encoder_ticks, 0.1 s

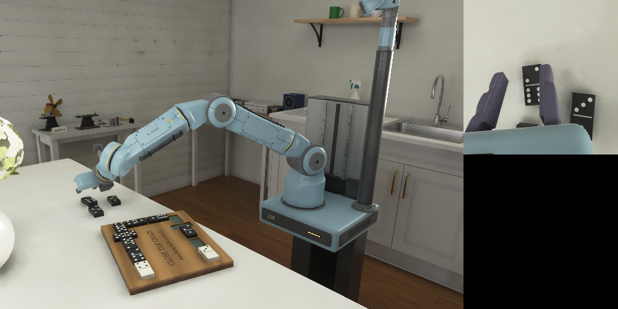R joints 19 57 0 62 137 -67 121, 697 -363 53, 4 -78 -63, -100 -5 0, 40. Torso joints 517. Base. Camera 1201 719 488, -69 -67 -27, -70 72 3
2263,2699,2054,2748,3612,1289,3420,40,517,0,0,2048

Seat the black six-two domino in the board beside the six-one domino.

2266,2710,2057,2728,3639,1267,3425,40,517,0,0,2048
